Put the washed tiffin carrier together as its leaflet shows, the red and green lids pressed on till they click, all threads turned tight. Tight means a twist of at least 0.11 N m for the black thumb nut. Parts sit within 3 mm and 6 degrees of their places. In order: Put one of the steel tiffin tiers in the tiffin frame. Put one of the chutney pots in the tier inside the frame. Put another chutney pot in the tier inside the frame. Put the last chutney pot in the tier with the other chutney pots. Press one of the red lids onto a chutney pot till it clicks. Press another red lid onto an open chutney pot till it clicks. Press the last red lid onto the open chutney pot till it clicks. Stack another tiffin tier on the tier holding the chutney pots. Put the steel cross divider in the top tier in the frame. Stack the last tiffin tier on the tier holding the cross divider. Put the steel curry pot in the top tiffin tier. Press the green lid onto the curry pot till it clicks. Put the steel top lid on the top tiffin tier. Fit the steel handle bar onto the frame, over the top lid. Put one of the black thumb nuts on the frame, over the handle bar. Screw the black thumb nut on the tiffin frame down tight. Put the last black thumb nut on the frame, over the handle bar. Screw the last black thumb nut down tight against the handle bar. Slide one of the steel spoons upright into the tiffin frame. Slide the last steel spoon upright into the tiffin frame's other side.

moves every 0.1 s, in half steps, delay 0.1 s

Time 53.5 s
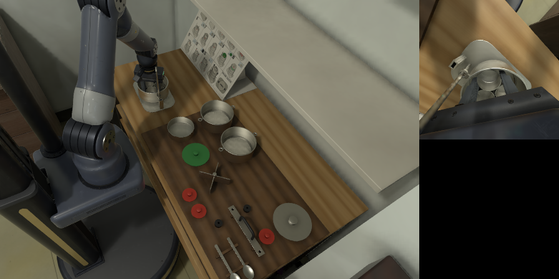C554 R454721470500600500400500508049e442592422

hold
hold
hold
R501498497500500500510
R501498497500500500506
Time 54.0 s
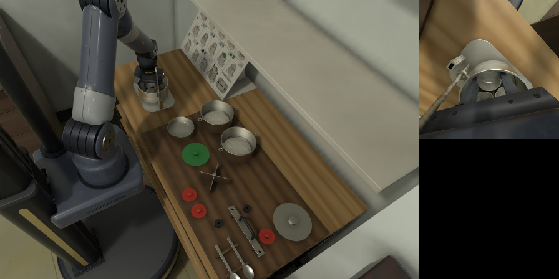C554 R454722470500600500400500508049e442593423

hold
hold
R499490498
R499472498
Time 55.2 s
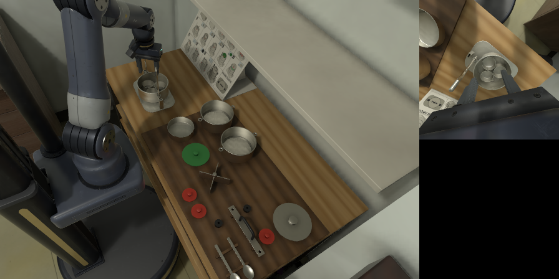C554 R454689470500600500401500516055e437581404

R503394492498514501500
R511400481498516501500
R527418463500518500500
R545452437500518500500
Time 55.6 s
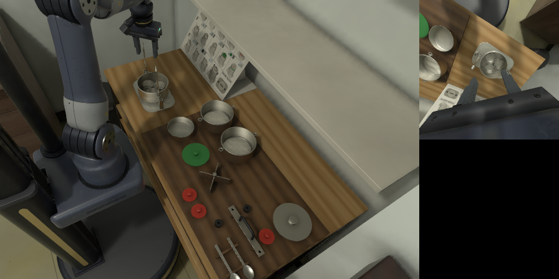C554 R456667467500600500404500527055e434577392

R556488421500518500500
R560512416500516500500
R562526416500514500500
R561530418500512500500
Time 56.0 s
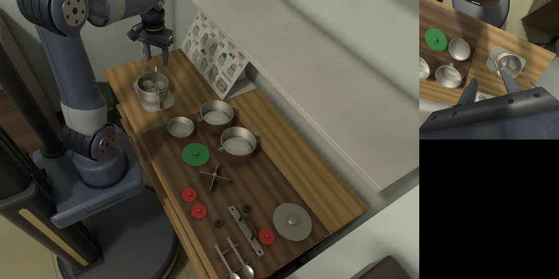C554 R468665450500600501408500540055e433575380

R561530418499512498500
R562532416497514499500
R558530417497512499500
R562530416499512498500
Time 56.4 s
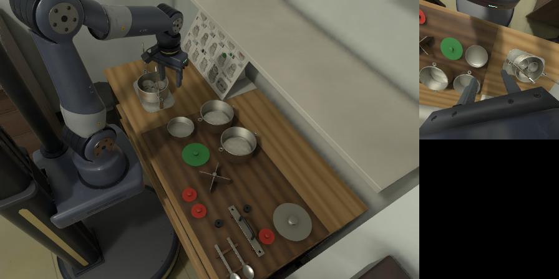C554 R481672432499600500413499549055e432574375

R564530415499514498500
R560532416499514498500
R562532416499512498500
R560530416499512498500
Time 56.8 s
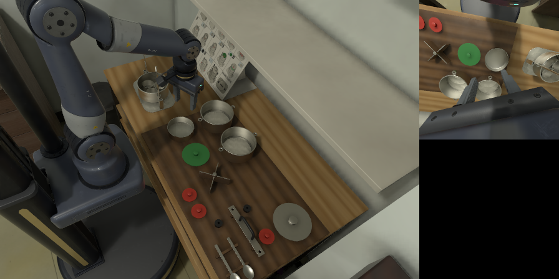C554 R496679412500600501418499558055e435574374

R562530416497512499500
R562530416497514499500
R563530417499514498500
R563530417499512498500
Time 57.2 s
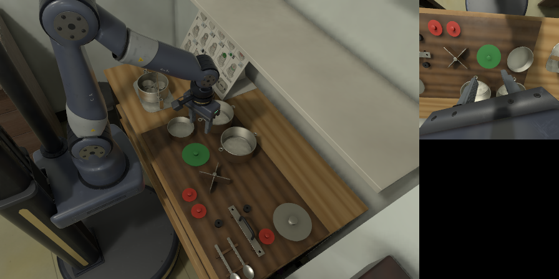C554 R507685395499600501424499565055e441575374

R562532416497512499500
R561530418497512499500
R562530416499514498500
R561532418499514498500
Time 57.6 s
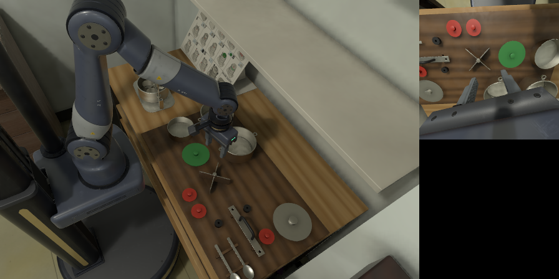C554 R520692377499600501431499572055e454578372

R563534417497512499500
R563532417497512499500
R561534418499512498500
R560536416499514498500
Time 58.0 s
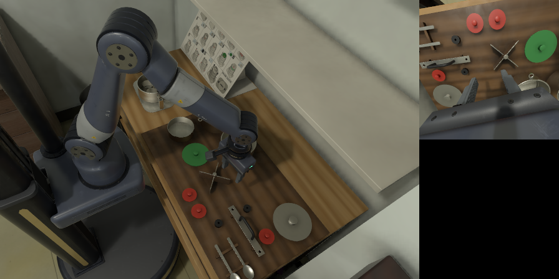C554 R535700357500600500439499579055e471585364

R561536418499514498500
R563536417499512498500
R559536419499512498500
R558536417498514501500
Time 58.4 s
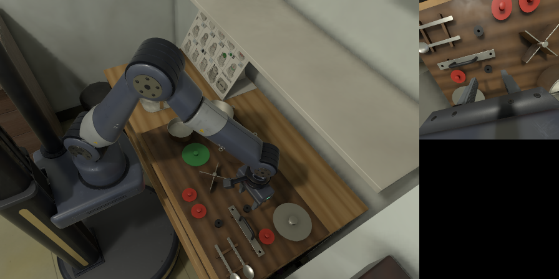C554 R547707341500600501446499584055e481592357

R558534422498512501500
R552532431499510498500
R542526443499510498500
R528516460499506498500
